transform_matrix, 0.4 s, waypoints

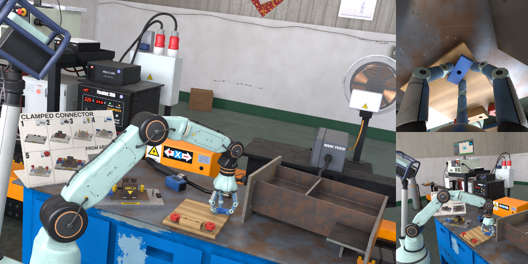R 460 -350 927, 0 0 -100, -90 -44 0, 37, tips 0 -27 147, 23 14 147, -23 14 147. Base. Camera -982 -718 1624, 91 32 -26, 36 -92 13
matrix: 0.442 -0.897 0.000 0.460 -0.897 -0.442 -0.001 -0.350 0.001 0.001 -1.000 0.927; gripper: 0.037; thumb: 0.000 -0.027 0.147; index: 0.023 0.014 0.147; middle: -0.023 0.014 0.147
base: 0.000 0.000 0.000

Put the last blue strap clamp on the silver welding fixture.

matrix: 0.442 -0.897 -0.001 0.460 -0.897 -0.442 -0.001 -0.349 0.000 0.001 -1.000 0.927; gripper: 0.025; thumb: 0.000 -0.019 0.145; index: 0.016 0.009 0.144; middle: -0.015 0.009 0.144
